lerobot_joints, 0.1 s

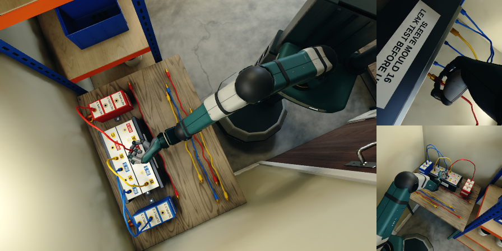R joints 40 55 94 -58 -77, 615 -498 142, 24 -96 -15, 96 21 17, 1, tips 19 35 106, 19 56 107, 7 45 63. Torso joints 657. Base. Camera 522 -269 1032, -11 -6 -99, -42 91 -1
{"j1.pos": 39.6, "j2.pos": 54.8, "j3.pos": 94.4, "j4.pos": -58.2, "j5.pos": -76.8, "grip.pos": 1, "thumb_x.pos": 19.1, "thumb_y.pos": 34.6, "thumb_z.pos": 105.9, "index_x.pos": 18.8, "index_y.pos": 56.1, "index_z.pos": 106.7, "middle_x.pos": 6.7, "middle_y.pos": 45.1, "middle_z.pos": 63.0, "t1.pos": 657.0, "forward.pos": 0.0, "left.pos": 0.0, "turn_left.pos": 0.0}

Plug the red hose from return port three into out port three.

{"j1.pos": 39.5, "j2.pos": 55.0, "j3.pos": 94.7, "j4.pos": -58.8, "j5.pos": -81.3, "grip.pos": 0, "thumb_x.pos": 22.3, "thumb_y.pos": 58.7, "thumb_z.pos": 91.8, "index_x.pos": 24.5, "index_y.pos": 33.3, "index_z.pos": 87.2, "middle_x.pos": 6.7, "middle_y.pos": 45.2, "middle_z.pos": 63.0, "t1.pos": 657.0, "forward.pos": 0.0, "left.pos": 0.0, "turn_left.pos": 0.0}
